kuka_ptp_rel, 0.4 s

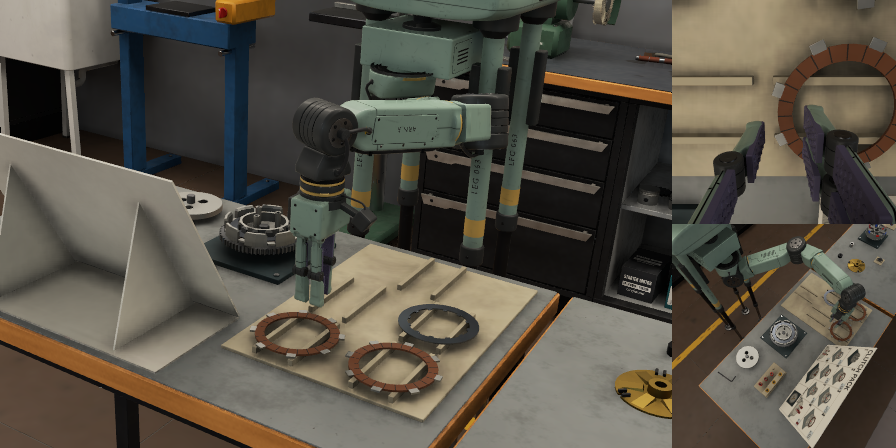R joints -54 105 87 73 76 97 -110, 804 168 64, -1 0 -100, 100 0 -1, 30. Torso joints 602. Base. Camera 1826 771 655, -80 -45 -38, -51 86 5

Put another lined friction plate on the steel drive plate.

PTP_REL {A1 0.17, A2 -1.08, A3 0.88, A4 -0.13, A5 0.82, A6 -1.07, A7 0.27}
GRIP(29.0)
